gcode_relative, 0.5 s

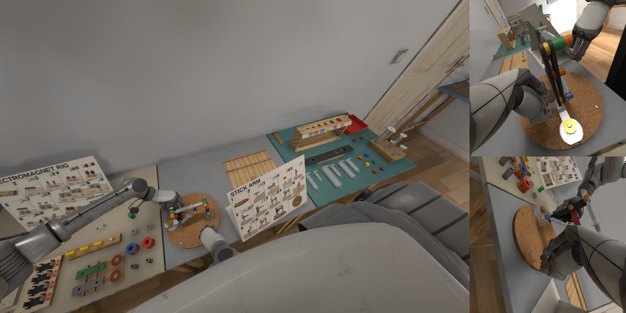R 301 -9 85, 28 -29 -92, 83 56 8, 6, tips 16 38 134, 26 59 135, 7 61 135, -11 46 61. L 470 128 92, -31 1 -95, 5 100 0, 11, tips 16 -37 134, 24 -64 136, 7 -64 135, -11 -65 131. Base. Head -24 52. Camera 122 -29 856, 56 -25 -79, -41 -91 0

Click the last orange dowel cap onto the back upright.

T1 G91 G1 X5.3 Y29.9 Z-1.3 A-14.2 B-7.5 C13.6 S0.0
T2 G91 G1 X0.0 Y0.0 Z0.0 A0.0 B0.0 C0.0 S11.1
